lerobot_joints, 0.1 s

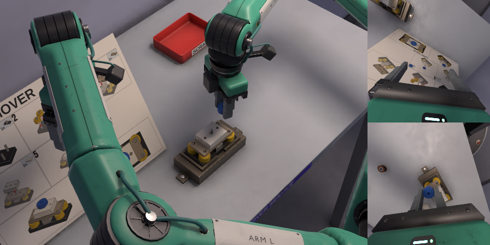R joints 102 32 -90 118 -79 90 -144, 465 -75 119, 0 0 -100, -76 65 0, 28. L joints 117 30 -102 77 -67 97 -134, 661 181 251, 0 0 -100, 0 100 0, 110. Torso joints 539. Camera 172 745 1073, 28 -59 -76, -91 -42 -1
{"right_j1.pos": 101.8, "right_j2.pos": 31.8, "right_j3.pos": -90.3, "right_j4.pos": 117.5, "right_j5.pos": -78.6, "right_j6.pos": 90.4, "right_j7.pos": -143.6, "right_grip.pos": 25, "left_j1.pos": 117.4, "left_j2.pos": 29.8, "left_j3.pos": -102.4, "left_j4.pos": 77.2, "left_j5.pos": -67.5, "left_j6.pos": 96.9, "left_j7.pos": -133.9, "left_grip.pos": 100, "t1.pos": 539.3}

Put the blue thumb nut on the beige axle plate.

{"right_j1.pos": 101.3, "right_j2.pos": 26.7, "right_j3.pos": -88.2, "right_j4.pos": 113.6, "right_j5.pos": -78.2, "right_j6.pos": 92.0, "right_j7.pos": -158.2, "right_grip.pos": 16, "left_j1.pos": 117.4, "left_j2.pos": 29.8, "left_j3.pos": -102.4, "left_j4.pos": 77.2, "left_j5.pos": -67.5, "left_j6.pos": 96.9, "left_j7.pos": -133.9, "left_grip.pos": 100, "t1.pos": 539.3}
